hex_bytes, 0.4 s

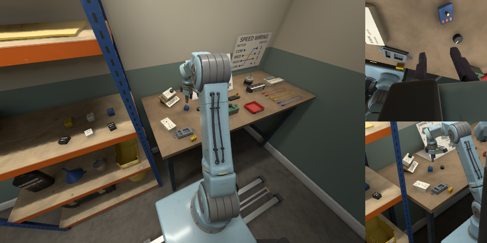R 30 464 648, 0 100 -2, 52 2 86, 44. Camera 595, 0 71 70, 100 0 0

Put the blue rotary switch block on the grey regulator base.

95D9A5A458087F76B5639
